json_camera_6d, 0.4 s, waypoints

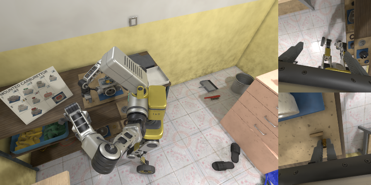R -423 71 1284, 2 65 76, 37 70 -61, 11. L -302 217 844, 1 65 76, 5 -76 64, 110. Base. Camera 1057, -1 -65 -76
{"right": {"position": [-0.423, 0.071, 1.284], "rotation": [0.928, -0.292, 0.230, 0.372, 0.700, -0.609], "gripper": 0.011}, "left": {"position": [-0.302, 0.217, 0.844], "rotation": [-0.999, -0.029, 0.043, 0.050, -0.763, 0.644], "gripper": 0.110}, "base": [0.000, 0.000, 0.000]}

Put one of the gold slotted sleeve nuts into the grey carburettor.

{"right": {"position": [-0.416, 0.035, 1.253], "rotation": [0.986, -0.134, 0.097, 0.165, 0.747, -0.644], "gripper": 0.000}, "left": {"position": [-0.302, 0.217, 0.844], "rotation": [-0.999, -0.029, 0.043, 0.050, -0.763, 0.644], "gripper": 0.110}, "base": [0.000, 0.000, 0.000]}
